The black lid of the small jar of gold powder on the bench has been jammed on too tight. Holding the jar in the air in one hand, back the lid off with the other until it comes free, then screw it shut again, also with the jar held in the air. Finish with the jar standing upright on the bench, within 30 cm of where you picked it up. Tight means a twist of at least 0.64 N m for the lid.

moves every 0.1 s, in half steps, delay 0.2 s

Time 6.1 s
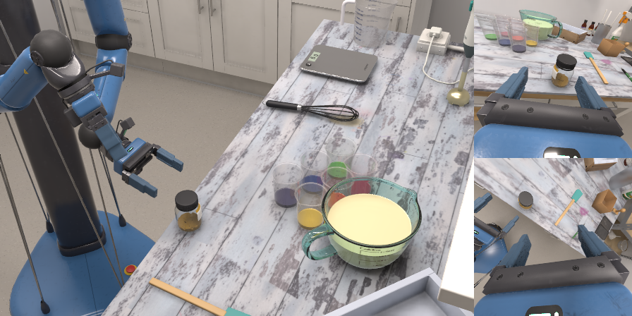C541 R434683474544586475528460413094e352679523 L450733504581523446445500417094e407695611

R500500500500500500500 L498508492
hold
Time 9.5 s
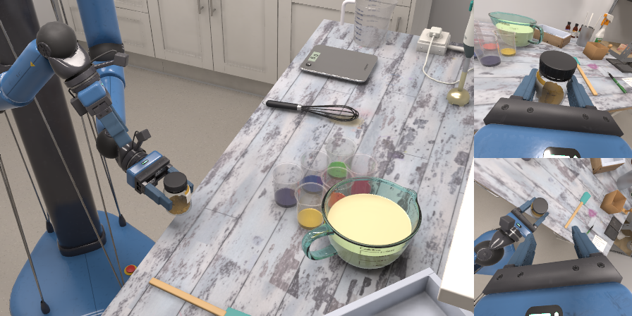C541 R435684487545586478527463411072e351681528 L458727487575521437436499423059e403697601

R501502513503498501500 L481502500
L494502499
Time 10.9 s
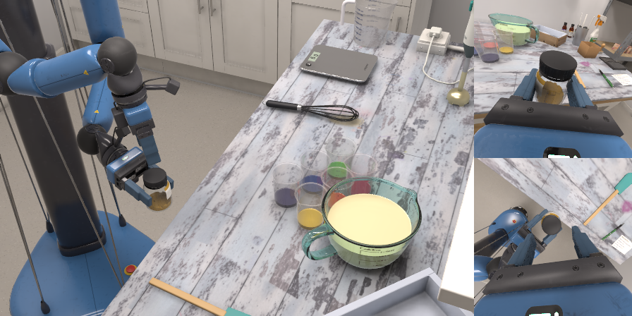C541 R446699490511599496537492407072e369664523 L449726487575520437436500423059e405697602

R500558500502500503500
R500540500
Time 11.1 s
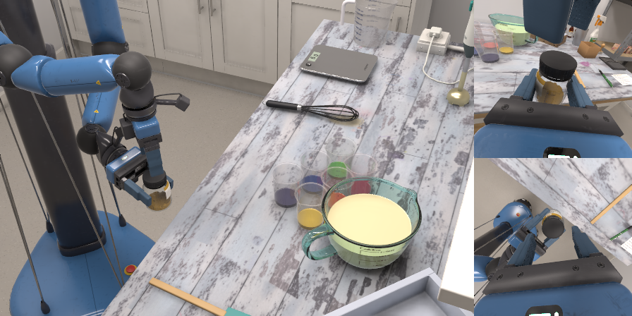C541 R446707490502600499536499407072e372659522 L449725487575520437436500423059e405697602

R500520500
hold
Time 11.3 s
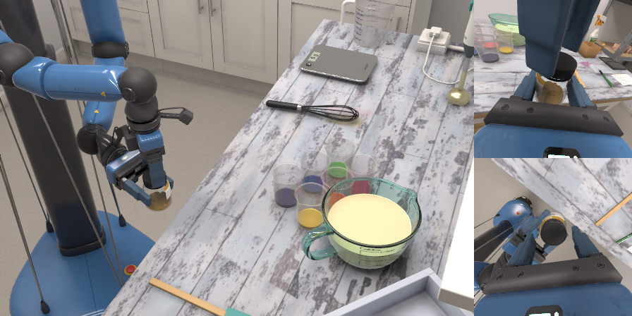C541 R446714490500600500537500407072e373659521 L449725487575520437436500423059e405697602

hold
hold
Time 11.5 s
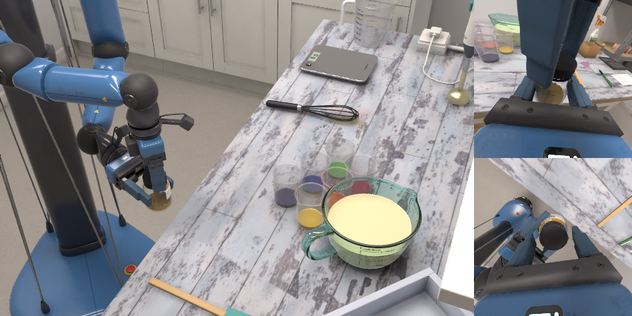C541 R446716490500600500536500407072e373659521 L449725487575520437436500423059e405697602

hold
R500500500500500500460
R500500500500500500460
R500500500500500500460
hold
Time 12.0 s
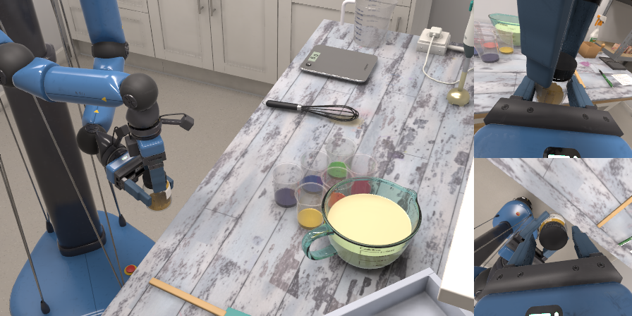C541 R446716490500600500536500407072e373659521 L449725487575520437436500423059e405697602

R498498501500500500460
R498498501500500500490
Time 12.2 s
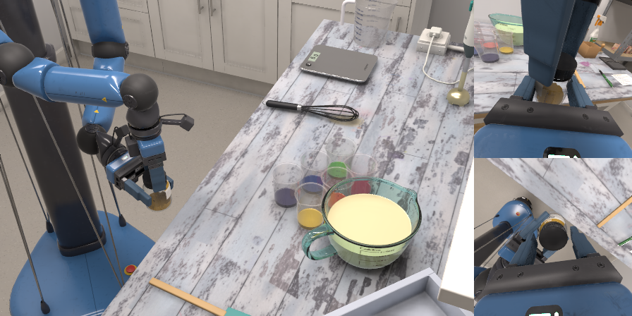C541 R446716490500600500536500407059e373659521 L449725487575520437436500423059e405697602

R498500501500494500490
R500500500500482500490
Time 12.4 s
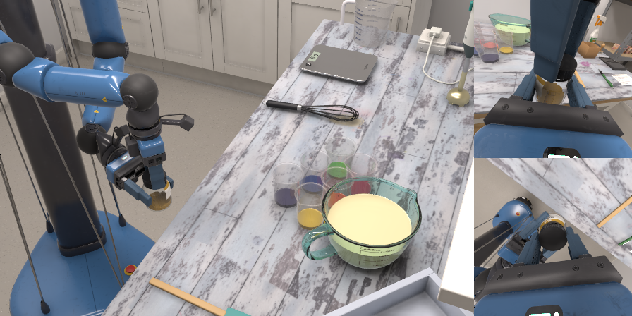C541 R446716490500600500536500407051e373659521 L449725487575520437436499423059e405697602

R500498500500466500500
R499498498498446501500
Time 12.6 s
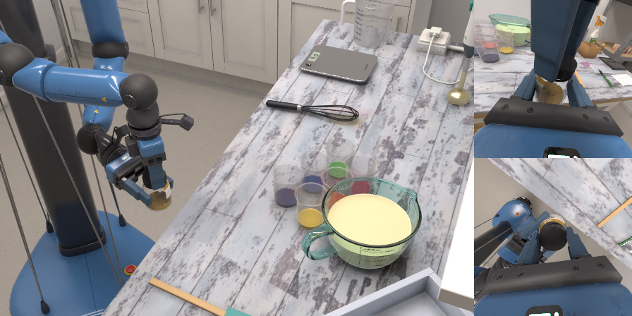C541 R446716490500600500537500407051e373659521 L449725487575520437436500423059e405697602

R497498499498428501500
R498498501500412500500
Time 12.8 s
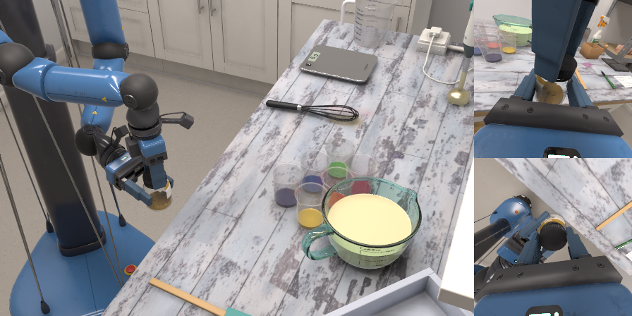C541 R446716490501600500545500411051e373659521 L449725488578520440439500421059e406697601

R498498501500400500500
R500498500500394500500
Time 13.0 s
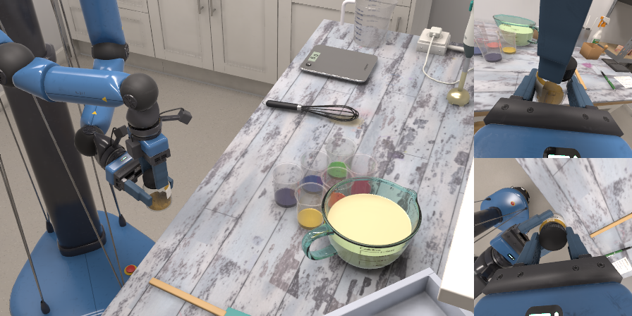C541 R446716490500600500565500424051e373659521 L449725487577520440439499421059e406697601

R500498500500394500500
R500498500499394498500
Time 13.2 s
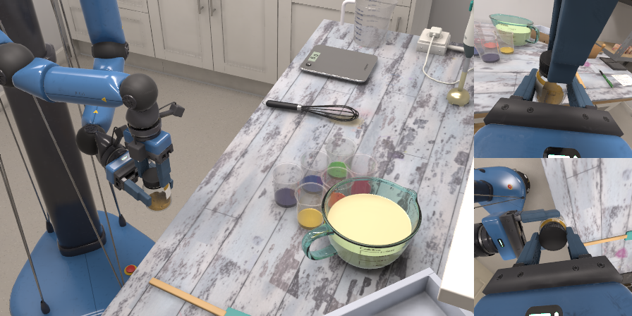C541 R446716490500600500589500454051e373659521 L449725487575520437436500423059e405697602

R500496500499392498500
R500496500499392498500
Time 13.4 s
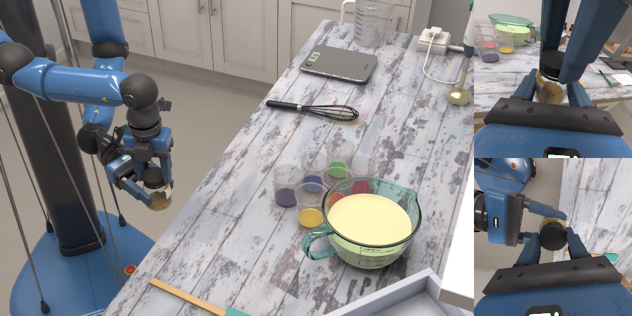C541 R446716490500600501600500492051e373658521 L449725487575520437436500423059e405697602

R500496500499392498500
R503496501500392500500
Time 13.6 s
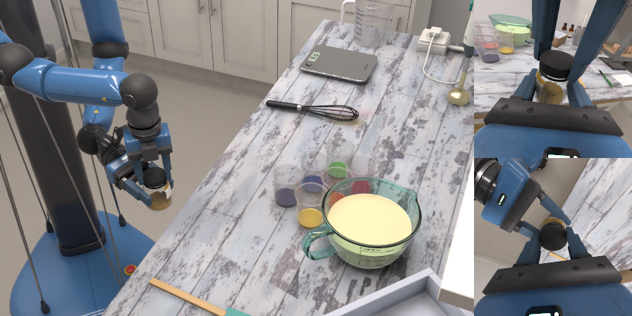C541 R446716490500600500594500533051e373659521 L449725487575520437436500423059e405697602

R503496501500392500500
R503496501499392498500
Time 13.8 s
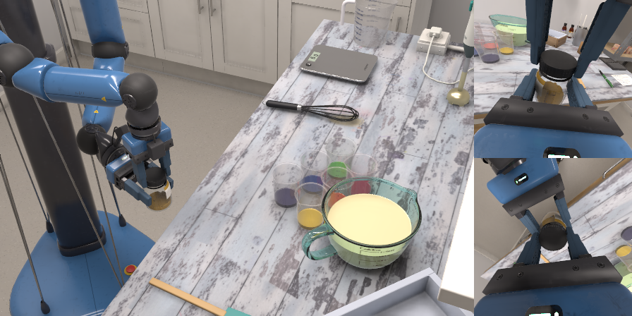C541 R446716490500600500573500568051e372659521 L449725487576520437436500423059e405697602

R501496502499392498500
R501496502501392497500
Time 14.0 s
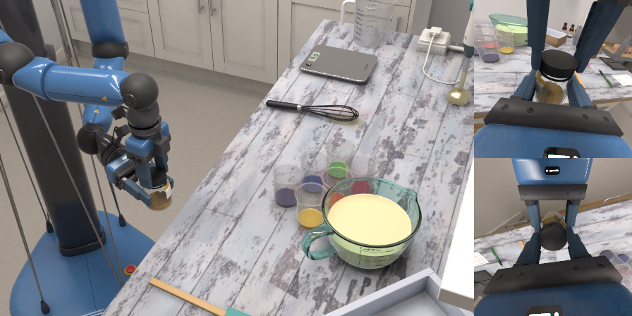C541 R446716490500600500540500592051e373658521 L449725487575520438436499423059e405697602

R501496502502394499500
R501496502500394500500
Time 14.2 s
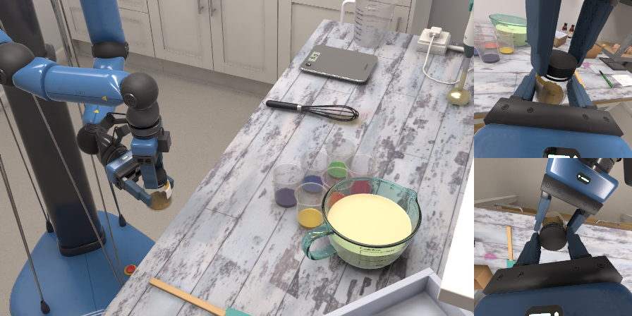C541 R446716490500600500500500600051e373659522 L449725487576520438436499423059e405697602

R501496502500392500500
R501496502502392499500
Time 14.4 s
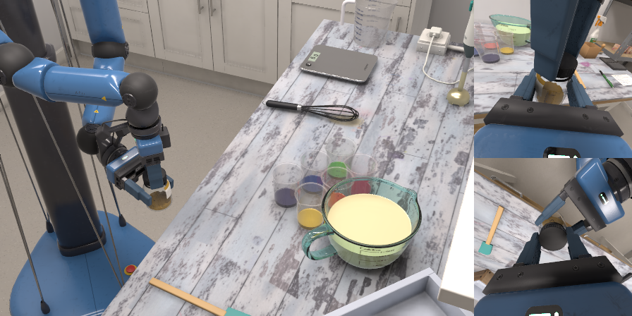C541 R446716490500600500461500592051e373659521 L449725487576520438436500423059e405697602

R501496502502392499500
R501496502502392499500
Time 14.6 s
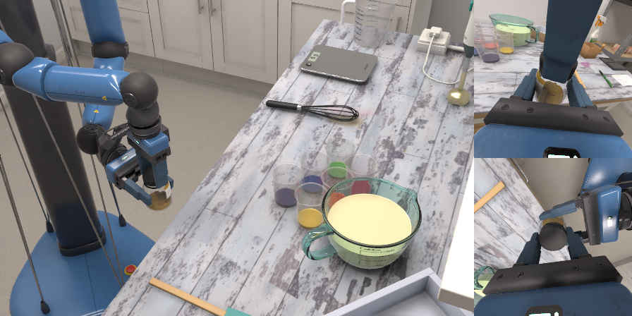C541 R446716489500600499427500569051e373659522 L449725487576520438436499423059e405697602

R501496502500392500500
R499496503500392500500
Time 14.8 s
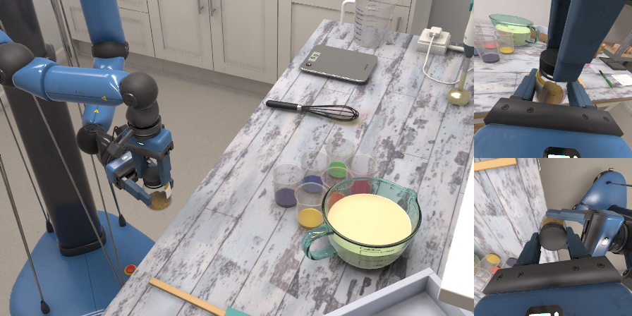C541 R446716489500600500406500534051e373659521 L449725487576520438436500423059e405697602

R499496503502400499500
R499494503502414499500
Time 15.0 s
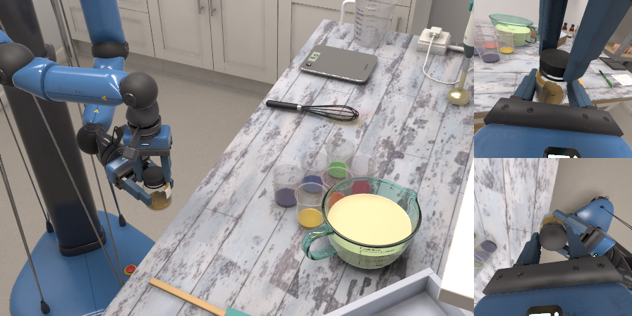C541 R446715489500600499400500494051e373659521 L449725487575520438436499423059e405697602

R501494502500434500500
R500496500500454500500
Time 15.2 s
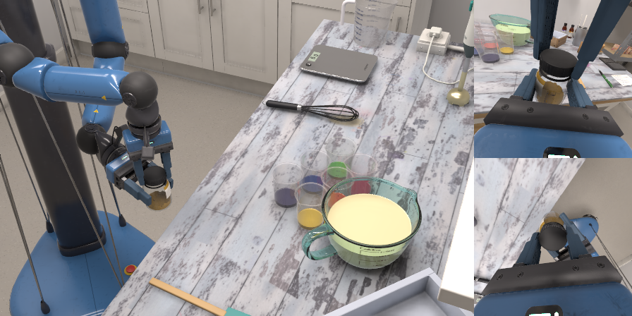C541 R446715490500600500410500456051e373659522 L449725488575520437436499423059e405697602

R498496501500472500500
R498498501500488500500
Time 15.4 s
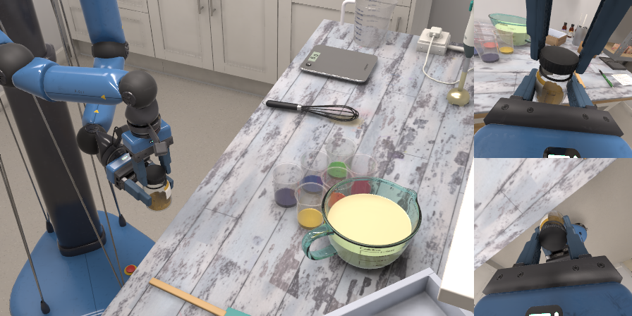C541 R446715490501600500425500434051e373659522 L449726487575520437436499423059e405697602

hold
hold
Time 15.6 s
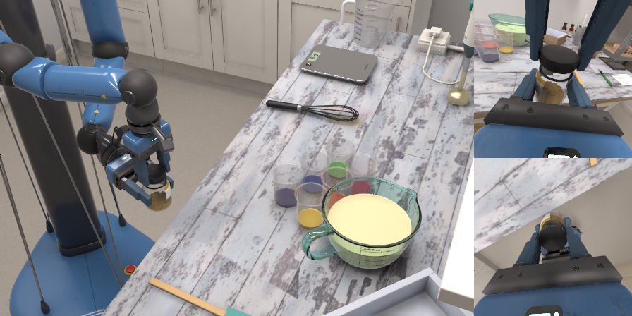C541 R446714490501600500433500426051e373659521 L449725487575520437436499423059e405697602

R500504500
R500510500
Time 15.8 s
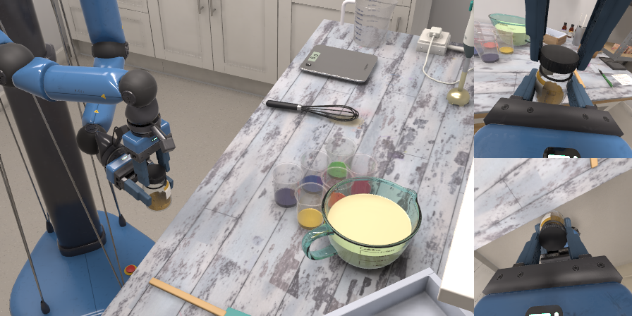C541 R446714490501600500434500425051e373659522 L449725487575520437436499423059e405697602

R500510500
R499508503500502500500
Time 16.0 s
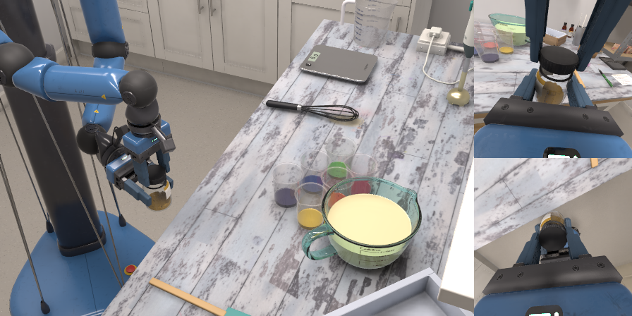C541 R446715490500600500434500425051e373659522 L449725487575520437436499423059e405697602

R499504503500512500500
R499502503502528499500
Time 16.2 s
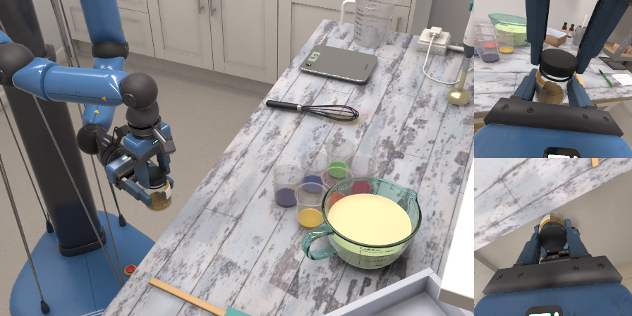C541 R446716489500600500433500425051e373659521 L449726487575520437436500423059e405697602

R499502503502552499500
R499502503500572500500
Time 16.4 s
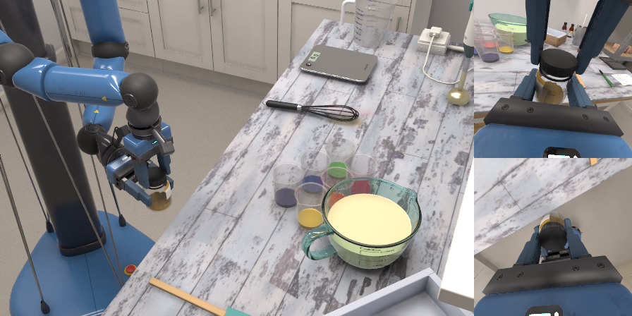C541 R446716489500600500429500430051e373659522 L449726487575520437436499423059e405697602

R499502503500590500500
R499502503502602499500
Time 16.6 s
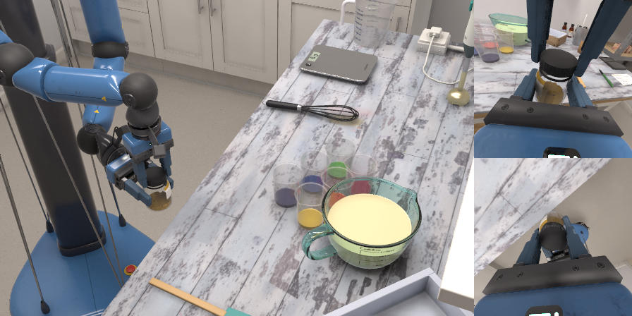C541 R446716489501600500415500448051e373659522 L449726488575520437436500423059e405697603

R499502503502608499500
R501502502502608499500
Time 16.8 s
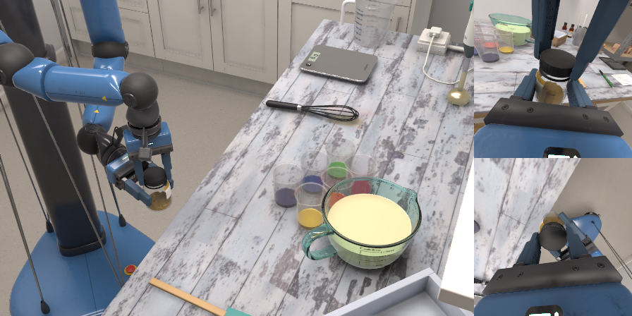C541 R446716490500600499402500481051e373659522 L449726488575520437436499423059e405697603

R501502502502608499500
R501502502502610499500
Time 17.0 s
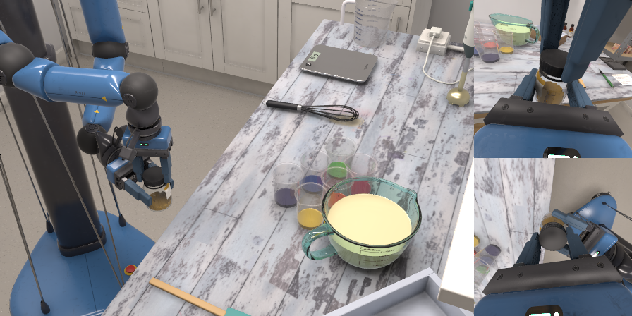C541 R446716490500600499402500521051e373659522 L449726488575520437436500423059e405697603

R501502502502610499500
R501502502502610499500
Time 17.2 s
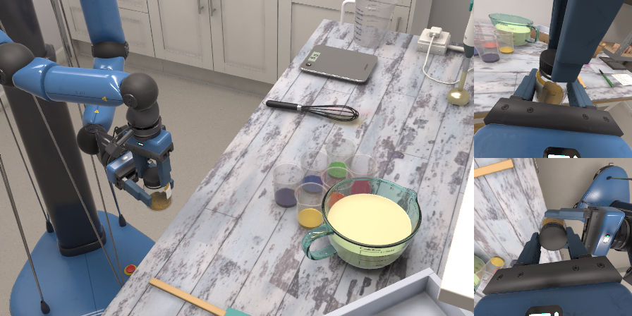C541 R446716489500600500419500558051e373659522 L449726488575520437436500423059e405697602

R501502502502610499500
R501500502501610497500
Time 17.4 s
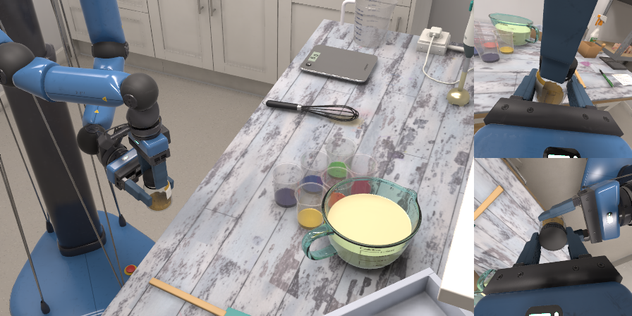C541 R446716490500600500449500586051e373659521 L449726487575520437436500423059e405697602

R501500502499608498500
R501502502502608499500
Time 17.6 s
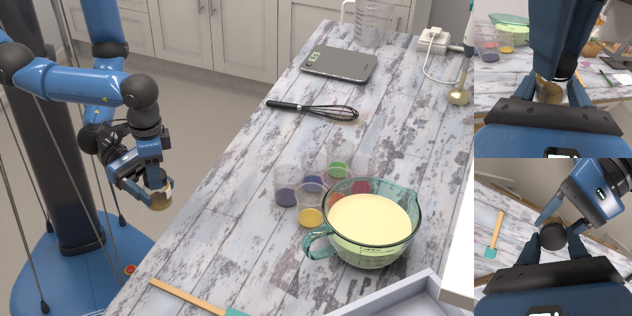C541 R446716490500600500488500599051e373658521 L449726487575520437436500423059e405697602

R501502502502610499500
R501500502499610498500
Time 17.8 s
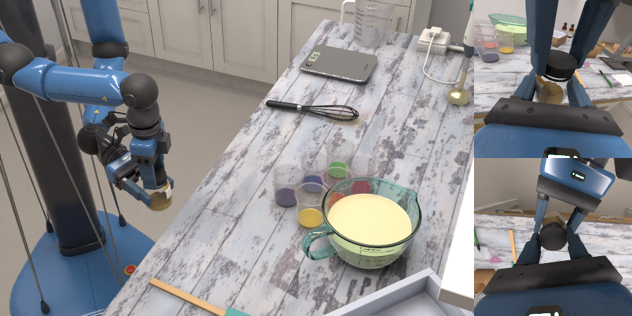C541 R446716490500600500528500596051e373659522 L449726487575520437436499423059e405697602

R500500500499608498500
R500502500502608499500
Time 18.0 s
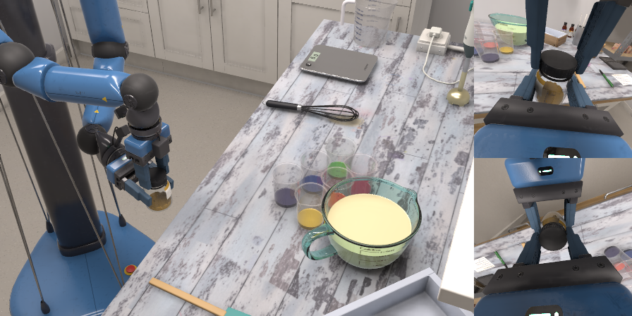C541 R446716490500600500565500576051e373658521 L449726487575520437436500423059e405697602

R500502500502608499500
R500500500499606498500
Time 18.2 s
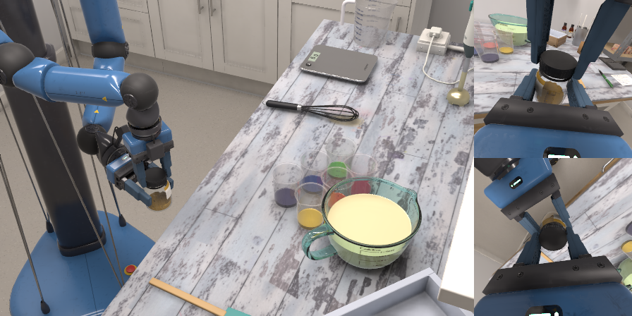C541 R446716490500600500590500544051e373659522 L449726487575520437436499423059e405697602

R500500500500594500500
R500502500500580500500
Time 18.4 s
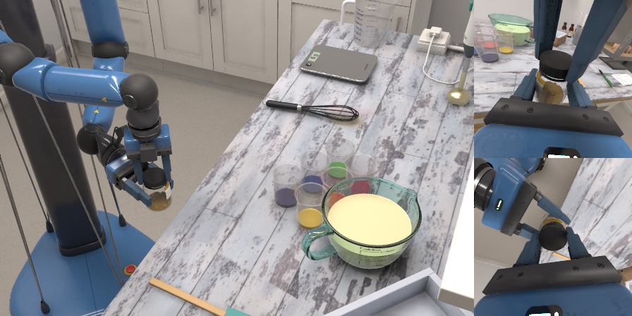C541 R446716490500600500600500504051e373659521 L449725487575520437436500423059e405697602

R500500500500564500500
R501500502500548500500
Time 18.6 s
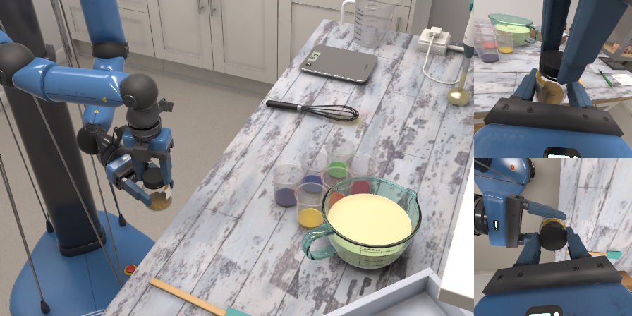C541 R446716490500600500596500471051e373659521 L449725487575520437436500423059e405697602

R501500502500536500500
R500500500500528500500
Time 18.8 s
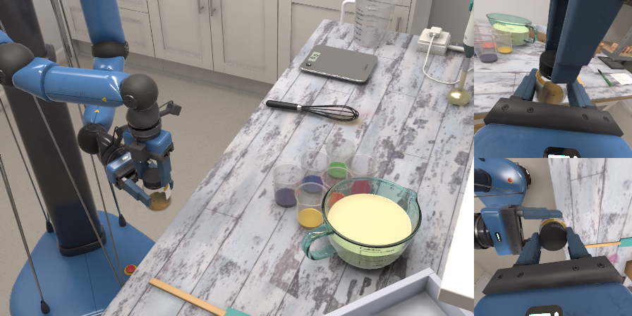C541 R446716490500600500588500452051e373659521 L449725487574520436435499424059e405697603

R500500500499518498500
hold
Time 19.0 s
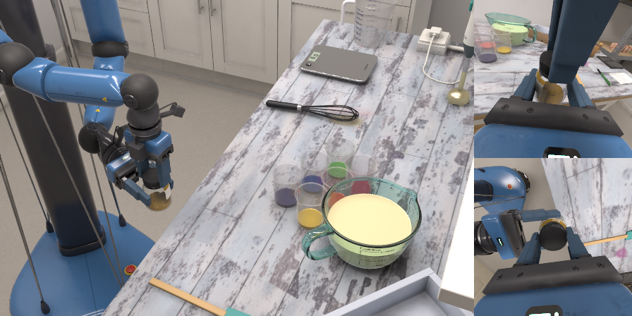C541 R446716490500600500582500443051e373658521 L449726487573520435434499425059e405697603

R501500502500508500500
hold
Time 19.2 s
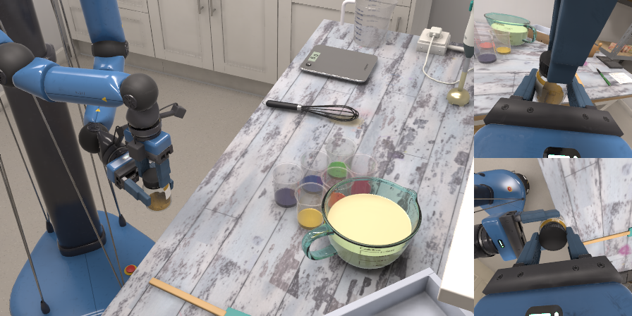C541 R446716490500600500581500441051e373659521 L449725487573520435434499425059e405697604

hold
R500500500500506500518
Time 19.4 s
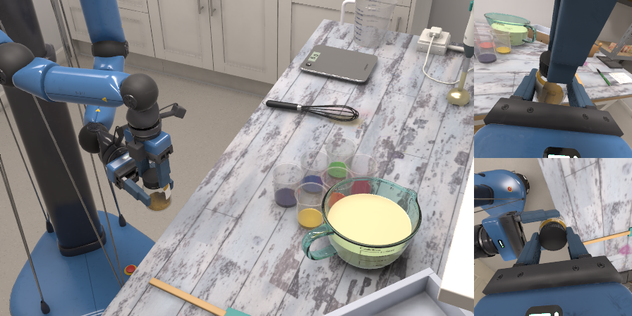C541 R446716490500600500580500440051e373659522 L449725487573520435434499425059e405697604

hold
R500500500
hold
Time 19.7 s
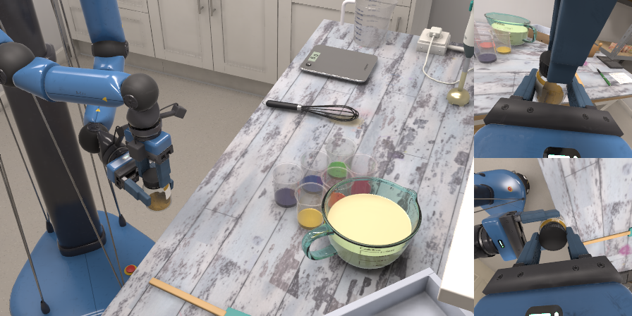C541 R446716490500600500580500441051e373658521 L449726487573520435434499425059e405697604

hold
hold
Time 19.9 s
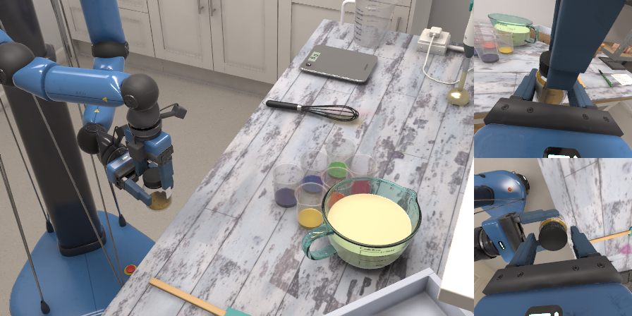C541 R446717490500600500579500439069e373658521 L449725487575520437436500423059e405697603

R500496500
R498474501
